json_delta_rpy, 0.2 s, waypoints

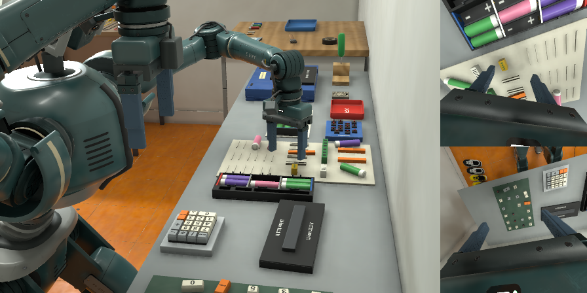R 319 -264 327, 0 0 -100, 0 100 0, 110. L 444 276 59, 0 -1 -100, -86 52 -1, 75. Base. Camera 564 -907 577, -21 89 -39, 98 22 -4

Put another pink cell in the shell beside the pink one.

{"right": {"position": {"x": -0.1, "y": -0.1, "z": -0.2}}, "left": {"position": {"x": -15.3, "y": 41.8, "z": 0.0}, "rotation": {"roll": 0.5, "pitch": 0.1, "yaw": -17.5}}, "base": {"forward": -0.2, "left": 0.1, "turn_left": 0.0}}
